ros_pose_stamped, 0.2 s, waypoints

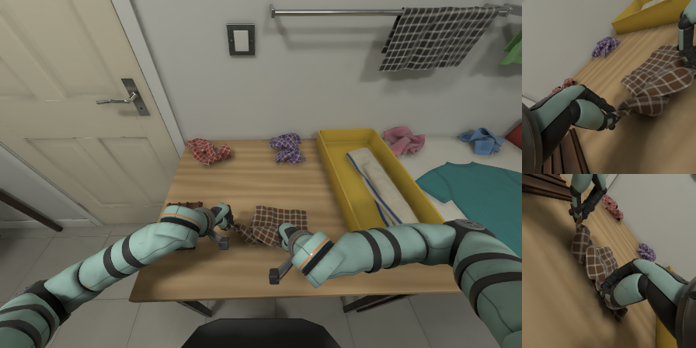R 350 -65 44, 0 0 -100, 98 22 0, 0, tips 14 39 102, 18 49 105, 4 44 103. L 401 92 50, -3 -17 -98, -98 21 0, 0, tips 15 -40 103, 19 -45 106, 4 -32 101. Base. Head 0 40. Camera 148 0 558, 67 0 -74, 0 -100 0
right_pose: {position: {x: 0.3498, y: -0.0647, z: 0.0437}, orientation: {x: 0.624, y: 0.782, z: -0.001, w: 0.000}}
right_gripper: {position: 0.0000}
right_thumb: {thumb_x: 0.0143, thumb_y: 0.0393, thumb_z: 0.1019}
right_index: {index_x: 0.0183, index_y: 0.0490, index_z: 0.1048}
right_middle: {middle_x: 0.0041, middle_y: 0.0441, middle_z: 0.1025}
left_pose: {position: {x: 0.4011, y: 0.0920, z: 0.0502}, orientation: {x: 0.627, y: -0.774, z: 0.056, w: 0.067}}
left_gripper: {position: 0.0000}
left_thumb: {thumb_x: 0.0145, thumb_y: -0.0405, thumb_z: 0.1026}
left_index: {index_x: 0.0186, index_y: -0.0453, index_z: 0.1064}
left_middle: {middle_x: 0.0042, middle_y: -0.0316, middle_z: 0.1015}
base: {forward: 0.0000, left: 0.0000, turn_left: 0.000}
head: {pan: -0.001, tilt: 0.701}

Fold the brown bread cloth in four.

right_pose: {position: {x: 0.3589, y: -0.0686, z: 0.0523}, orientation: {x: 0.624, y: 0.782, z: 0.013, w: -0.006}}
right_thumb: {thumb_x: 0.0173, thumb_y: 0.0640, thumb_z: 0.0867}
right_index: {index_x: 0.0163, index_y: 0.0278, index_z: 0.0945}
right_middle: {middle_x: 0.0039, middle_y: 0.0400, middle_z: 0.1004}
left_pose: {position: {x: 0.4057, y: 0.0928, z: 0.0587}, orientation: {x: 0.627, y: -0.774, z: 0.061, w: 0.063}}
left_gripper: {position: 0.0001}
left_thumb: {thumb_x: 0.0171, thumb_y: -0.0677, thumb_z: 0.0852}
left_index: {index_x: 0.0149, index_y: -0.0181, index_z: 0.0916}
left_middle: {middle_x: 0.0049, middle_y: -0.0269, middle_z: 0.0983}
base: {forward: 0.0000, left: 0.0001, turn_left: 0.000}
